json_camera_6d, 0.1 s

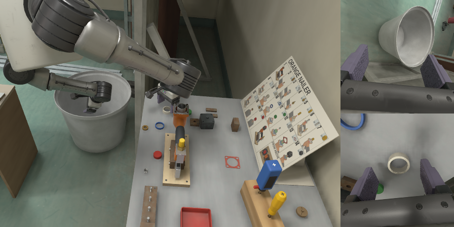R -12 -41 1296, -8 74 67, -68 -53 50, 75. L -391 -59 1359, -58 20 79, 1 -97 25, 94. Base. Camera 891, 8 -74 -67
{"right": {"position": [-0.012, -0.041, 1.296], "rotation": [-0.725, 0.422, -0.545, -0.684, -0.531, 0.500], "gripper": 0.075}, "left": {"position": [-0.391, -0.059, 1.359], "rotation": [-0.814, -0.156, -0.560, 0.012, -0.968, 0.251], "gripper": 0.094}, "base": [0.000, 0.000, 0.000]}

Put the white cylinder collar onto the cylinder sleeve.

{"right": {"position": [-0.012, -0.040, 1.298], "rotation": [-0.725, 0.421, -0.545, -0.685, -0.530, 0.501], "gripper": 0.075}, "left": {"position": [-0.391, -0.059, 1.359], "rotation": [-0.814, -0.156, -0.560, 0.012, -0.968, 0.251], "gripper": 0.094}, "base": [0.000, 0.000, 0.000]}
